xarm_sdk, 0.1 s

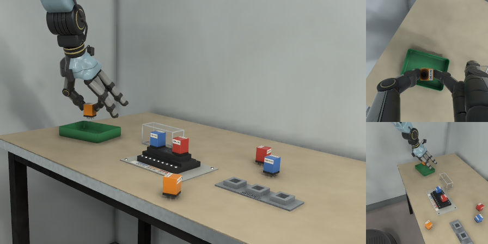R 701 359 102, 38 18 -91, 47 -88 2, 23, tips 0 -25 175, 30 103 174, 0 21 177, -30 94 177. Camera -40 -765 347, 70 68 -21, 70 -71 4
arm.set_servo_cartesian([700.6, 358.6, 102.1, 178.6, -24.5, 28.8])
arm.set_gripper_position(127)
arm.move_thumb(0.0, -24.7, 174.6)
arm.move_index(30.3, 102.6, 173.6)
arm.move_middle(0.0, 21.4, 177.3)
arm.move_ring(-30.3, 94.1, 176.5)

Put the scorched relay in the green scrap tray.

arm.set_servo_cartesian([702.6, 358.1, 97.9, 178.6, -24.5, 28.8])
arm.set_gripper_position(47)
arm.move_thumb(0.0, 1.7, 162.8)
arm.move_index(30.3, 108.4, 169.2)
arm.move_middle(0.0, -21.2, 154.1)
arm.move_ring(-30.3, 94.8, 176.1)
